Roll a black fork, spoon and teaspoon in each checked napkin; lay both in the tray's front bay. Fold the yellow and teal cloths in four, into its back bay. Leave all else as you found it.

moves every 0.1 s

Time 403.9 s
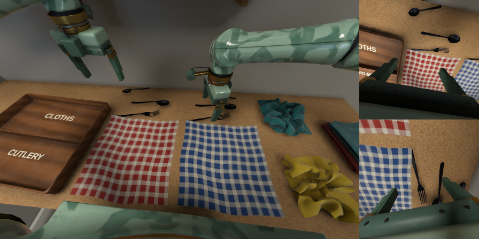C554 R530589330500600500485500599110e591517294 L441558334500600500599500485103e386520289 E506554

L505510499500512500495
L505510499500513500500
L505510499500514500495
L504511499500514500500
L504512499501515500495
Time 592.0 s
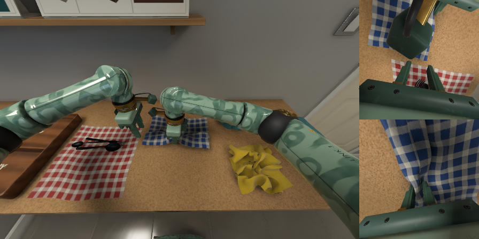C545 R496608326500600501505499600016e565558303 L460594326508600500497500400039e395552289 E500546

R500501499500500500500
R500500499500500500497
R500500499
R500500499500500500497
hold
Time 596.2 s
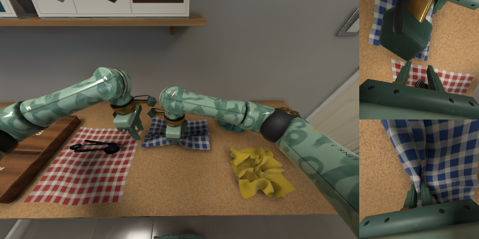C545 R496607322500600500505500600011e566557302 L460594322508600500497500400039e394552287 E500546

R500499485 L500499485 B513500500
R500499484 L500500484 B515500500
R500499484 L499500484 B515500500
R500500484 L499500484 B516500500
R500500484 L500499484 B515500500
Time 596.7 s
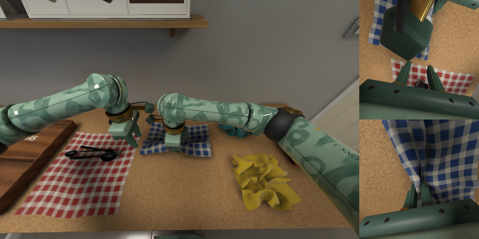C545 R496607314500600500505500600011e567556302 L460594314509600500497500400039e391551285 E500546

R500499485 L500499485 B514500500
R500499487 L500500487 B512500500
R500499489e500503499 L500499489 B511500500
R500499491 L500499492 B508500500
R500500494 L500500494 B506500500
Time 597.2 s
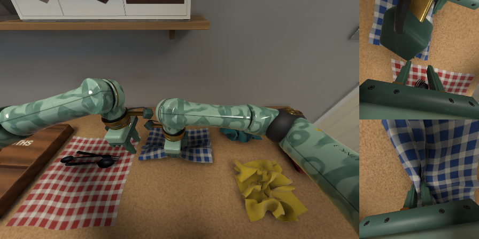C545 R496607308500600500505500600011e568557302 L460594308509600500497500400039e389551283 E500546

R500499496
hold
hold
hold
R500497500496500500500
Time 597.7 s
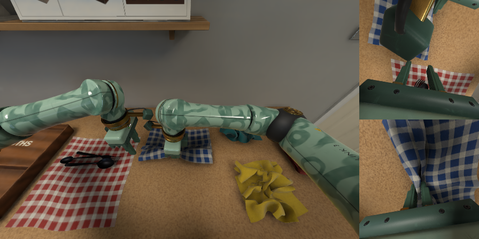C545 R496607308500600500505500600011e568557303 L460594308509600500497500400039e389551284 E500546

R500494501492500500500
R500492502489500500500
R501491502488500500500
R501492503487500500500
R500493504487500500500
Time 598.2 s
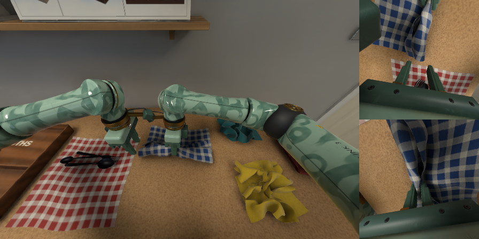C545 R496603309500598478505522597011e567554304 L460594308509600500497500400039e389551284 E500546

R500494504487500500500
R500495504486500500500
R501496505486500500500
R501496506487500501497
R501496506488500500500
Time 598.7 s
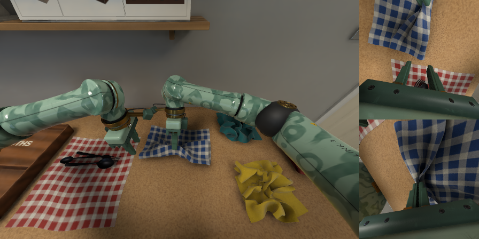C545 R496601312500589455505545589002e562552304 L460594308509600500497500400039e389551284 E500546

R501497506488500500500
R500497506489500500500
R500498506491500500497
R500498503494500500500
hold
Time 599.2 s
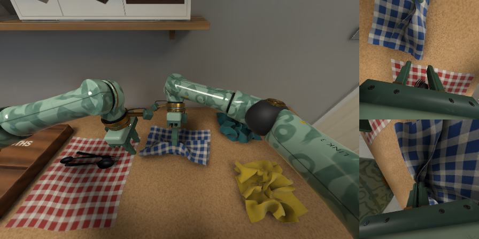C545 R496600315500581441505559581002e555551304 L460594308509600500497500400039e389551284 E500546

R501500500500500500507
hold
hold
R500499499
hold
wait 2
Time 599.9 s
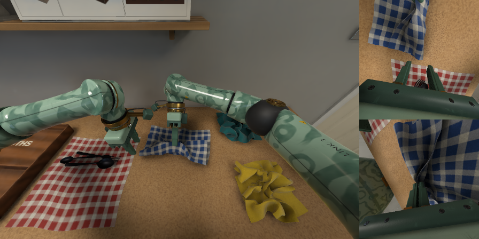C545 R496600315500581441505559581002e555551304 L460594308509600500497500400039e389551284 E500546

R500500497504500500500
R499501494509500500500
R499501492512500500500
R500501491512500500500
R500501491513499500500
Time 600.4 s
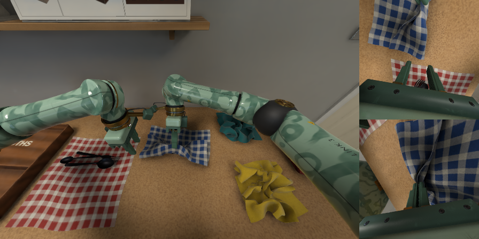C545 R496601312500589454505546589002e561551304 L460594308509600500497500400039e389551284 E500546

R500501491514499500500e512504499
R500502491514500500500
R500502491515500500500
R500503491515500500500
R500503490515500500500
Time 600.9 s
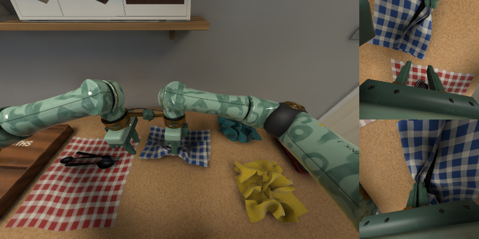C545 R496602308500598480504520598002e567553304 L460594308509600500497500400039e389551284 E500546

R500504491516500500500
R500504491516500500500
R500504491515500500500
R500505492514500500500
R500505493513500499500
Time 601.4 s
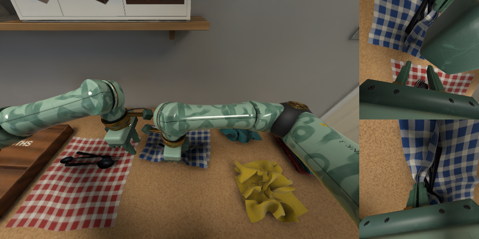C545 R496604304500600505504495600002e569553304 L460594308509600500497500400039e389551284 E500546

R500505492512500499500e496502500
R500505493511500500500
R500505494510500500500
R500504496
R500503497501500500500
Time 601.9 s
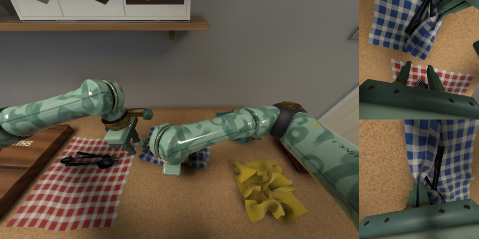C545 R496607301500596526504474596003e566553304 L460594308509600500497500400039e389551284 E500546

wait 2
R500500500500500500507
hold
R500500499
hold
R500500500500500500500
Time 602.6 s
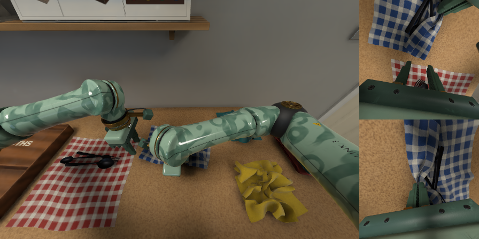C545 R496606301500596527504473596003e566553304 L460594308509600500497500400039e389551284 E500546

hold
R500500499
hold
R500500499499500500513
hold
hold
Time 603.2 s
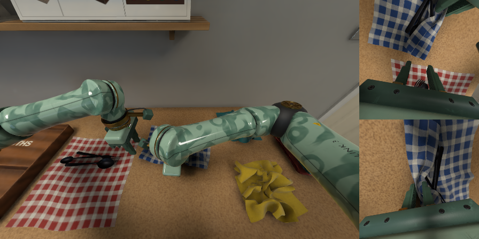C545 R496606301500596527504473596016e566553304 L460594308509600500497500400039e389551284 E500546

hold
hold
hold
R501494492498500500505 L499498504500500500504
R502488486496500500509 L497496509500500500505
R504485489496500500500 L498495511
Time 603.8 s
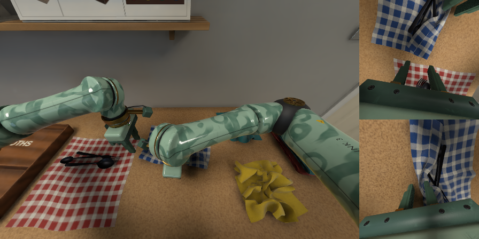C545 R496604298500597524505476597025e566550304 L460594310509600499497500400044e389551284 E500546

R507485496496500499504 L500496511501500500500
R512486503495500499500 L502496512501500501500
R517486509494499500505 L503497512
R523487514494499500500 L504498512500500501500
R527488518494499500505e532500494 L504498512500500501500
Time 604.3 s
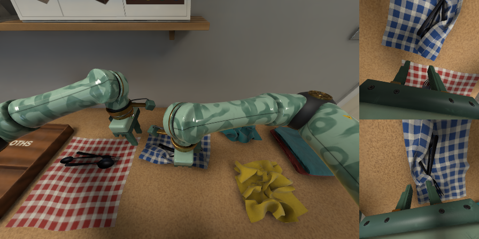C545 R505596302500599514503486599039e575545304 L461592317507600500497500400044e392550287 E500546

R528490520494499500500e531502492 L504498512500500502500
R528492521493498500500e528502492 L504498512
R525495521495499499500e522501493 L504499511501500501500
R522497521496499499503 L502500511501500502500
R519497522 L501499512
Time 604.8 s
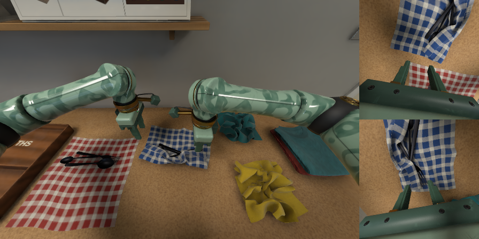C545 R518593313500600504501496600042e588546300 L462592324504600500497500400044e396549290 E500546

R518498522498500500500 L502499511500500502500
R517498523498500500500 L502499511
R516498523 L502499510500500501500
R515499523499499500500 L501499509500500501500
R513499522499499500503 L501500508500500502500
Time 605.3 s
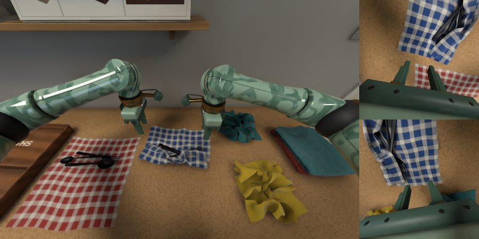C545 R525593324500600501500499600042e593547298 L463591329502600500497500400044e400548293 E500546

R512499521499500500500 L501500508
R510499519499500500500 L500499507501500501500
R506500511 L500499503
hold
hold
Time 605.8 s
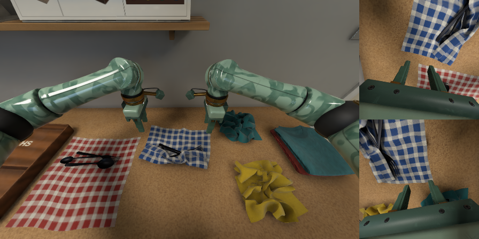C545 R529593331500600499500501600045e593547298 L463592332500600500497500400044e402547294 E500546

hold
hold
R493499494 L500500500
R486499488500500500497 L500500500500501500500
R481500483 L500500500
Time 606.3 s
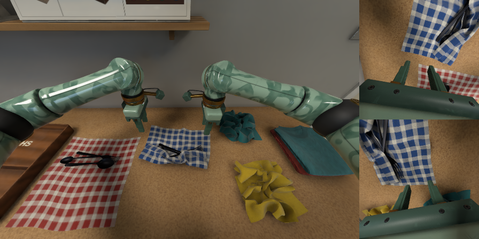C545 R526593328500600499500501600042e592547299 L463592332500600500496500400044e402548294 E500546

R480501482500501500500e489501504 L501500500500502500500
R480501481e487501505 L501501501
R479501481e487500505 L501501501500501500500
R478501480e486499505 L501501502500501500500
R478501480500501500497e485499505 L502501503500502500500
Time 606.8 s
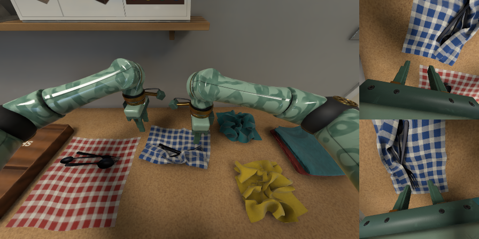C545 R516593320500600499501501600042e586547301 L464592332500600500494500400044e403548294 E500546

R479502480 L502502503
R479503480 L502502503500502500500
R479503481 L503501503
R480503482500501500497 L503501503500502500500
R481504482 L503502504
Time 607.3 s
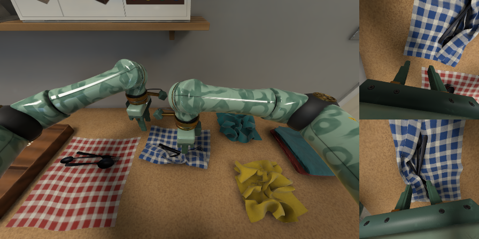C545 R504595309501600500503500600036e577546304 L465594335500600500490500400044e405549295 E500546

R481504482 L502502504500501501500
R483507484 L503502504500502500500
R485510486 L503502504501503500500
R486512487 L503503505
R488512489 L503502505500502500500
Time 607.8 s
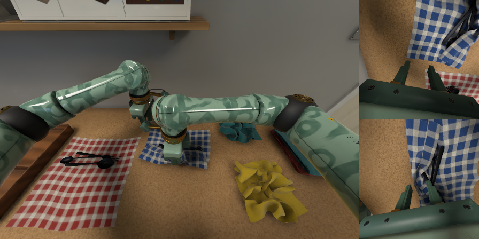C545 R496600301501600500503500600036e569548305 L467595337500600500487500401044e408551296 E500546

R493508493 L502501503
hold
hold
hold
hold
R501503500500501501500e501507499
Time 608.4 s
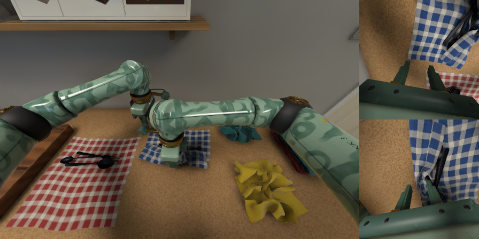C545 R495602300501600500503500600036e567549305 L467596338500600500486500401044e408551297 E500546

R501507500e502510498
R501508500e501510498
R500508500
R500508499
R500508499
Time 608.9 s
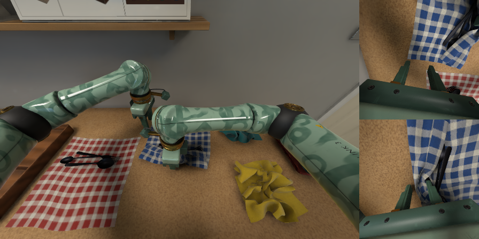C545 R495606300500600500504500600036e568554304 L467595338500600500486500401044e408551297 E500546

R500505499
hold
hold
R500500500500500500495
hold
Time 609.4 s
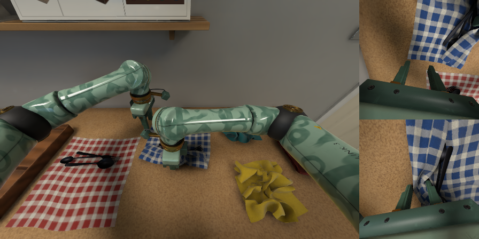C545 R495607300500600500504500600034e568555303 L467595338500600500486500401044e408551297 E500546

hold
R500500499500500500495
hold
R500500499500500500495
hold
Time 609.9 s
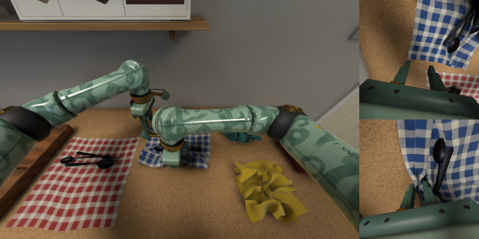C545 R495607300500600500504500600021e567555303 L467595338500600500486500401044e408551297 E500546

R500499499500500500495
hold
R500500500500500500495
hold
R500500500500500500497
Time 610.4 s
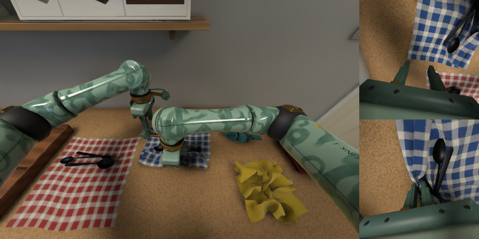C545 R495607300500600500504500600007e567555303 L467595338500600500486500401044e408551297 E500546

hold
R501500499500500500497
hold
R500500500
hold
R500500500500500500497
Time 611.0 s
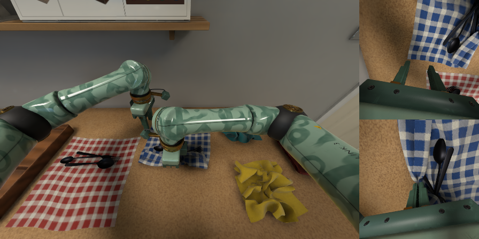C545 R495607300500600500504500600002e567555304 L467595338500600500486500401044e408551297 E500546

hold
hold
R500500500500500500505
hold
hold
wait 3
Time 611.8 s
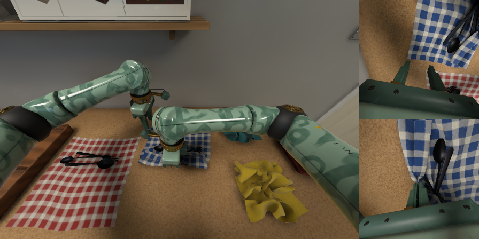C545 R495607300500600499504501600002e567555304 L467595338500600500486500401044e408551297 E500546

R501497501498501500500
R501493503496501500500
R500490504494501500500
R500490504493501500500
R500491505493501500500
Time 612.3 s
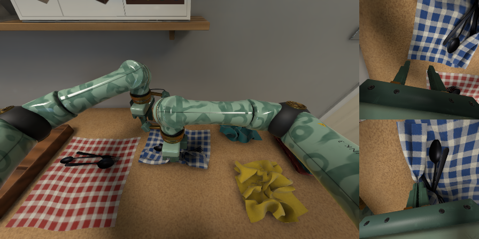C545 R495603302500600490506510599002e568553304 L467595338500600500486500401044e408551297 E500546

R500493506492502500500
R500495507491502500500
R500497508491502500500
R500498509490503500500
R501498510490503499500
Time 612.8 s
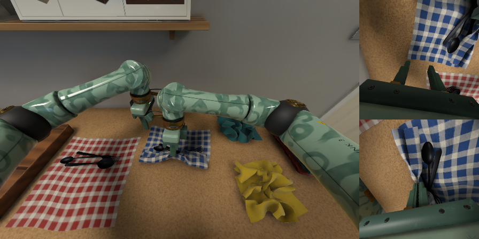C545 R495601306499596473510527596002e566551304 L467595338500600500486500401044e408551297 E500546

R501499510490503499500
R501499510490503499500
R501499509491502499500
R501500509492502500500
R501502507493502500500
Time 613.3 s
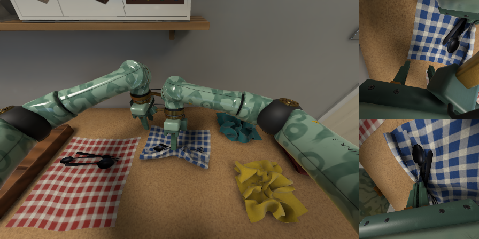C545 R495601311500591459514541590002e562551305 L467595338500600500486500401044e408551297 E500546

R501504507494502499500
R501505506495502499500
R501505505496501499500
R501503503
R501501501499500500500
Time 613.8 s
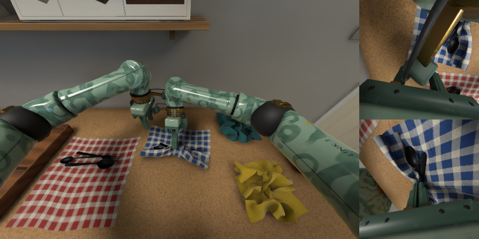C545 R496603314500587451517548586002e559552304 L467595338500600500486500401044e408551297 E500546

hold
hold
hold
R499495497504499500500
R499491494508498500500
R499489492511498500500
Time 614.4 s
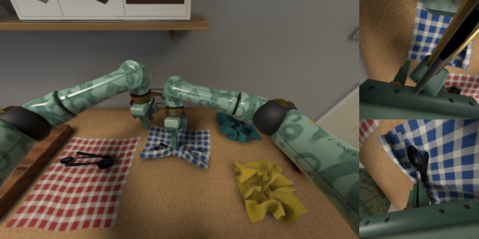C545 R496602313500590456515544589002e561551304 L467595338500600500486500401044e408551297 E500546

R499490491511497501500
R499492491511497501500
R499495489512497501500
R499498487511497500500e507501499
R499499485511498500500
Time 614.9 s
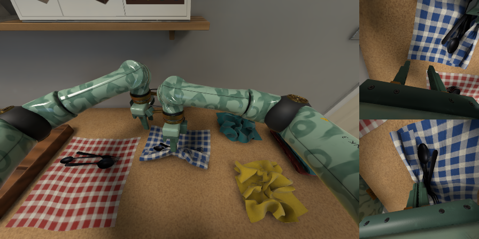C545 R495599308501597475510524596002e566549305 L467595338500600500486500401044e408551297 E500546

R499500484510498500500
R499501483511498500500
R500501483511498500500
R499501483510498500500
R499502484508498500500
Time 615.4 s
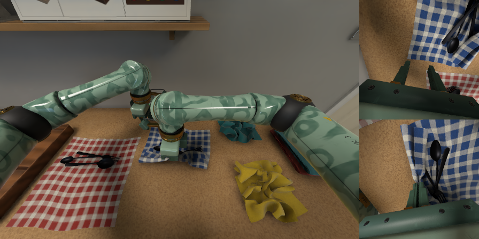C545 R495599301501600493507507600002e567548305 L467596338500600500486500401044e408551297 E500546

R499503485507499500500
R500505486506499500500
R500507487504499500500
R499509488503500500500
R499510489503500500500
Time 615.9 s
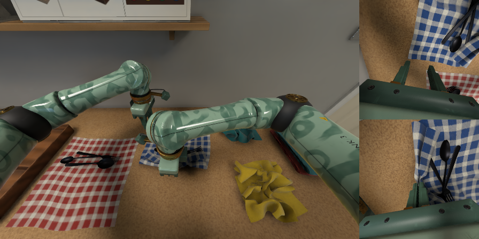C545 R494603293501600505505495600002e565548305 L467596338500600500486500401044e408551297 E500546

R499510489503500500500
R500509491502500500500e497509499
R500506494501500500500
hold
hold
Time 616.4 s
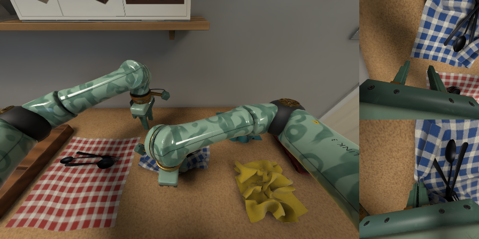C545 R494606290500600508505492600002e564551304 L467595338500600500486500401044e408551297 E500546

hold
R500500499500500500514
hold
hold
hold
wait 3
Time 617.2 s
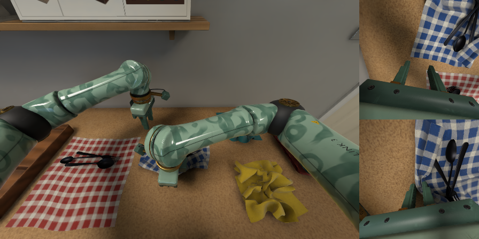C545 R494606290501600508505492600016e564551304 L467595338500600500486500401044e408551297 E500546

hold
R501490498501500500504 L502501500
R502480497501500500507 L503502500
R503479497 L504503500
R505485500499500501503 L503503500
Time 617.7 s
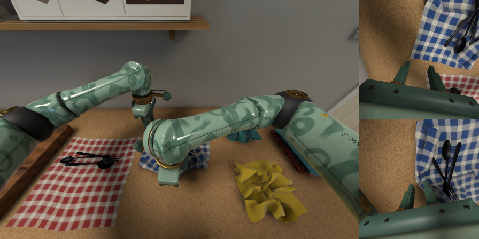C545 R495600289500600509505491599026e564545305 L468597338500600500486500401044e409551297 E500546

R508489505 L503502500
R512491510499499500504 L503501500
R517492515 L502501500
R521493520499499500503e526502496 L502502500
R524494525499499500500e529505494 L502502500
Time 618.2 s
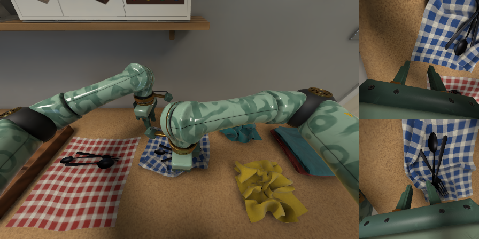C545 R502596295500600507504493600033e574543305 L469598338500600500486500401044e411552297 E500546

R526495529499499500504 L502501499
R526496531499499499500 L502501499
R525497531499499499503 L502502499
R522498530499499500500 L503502499
R519499529499499500500 L503502499
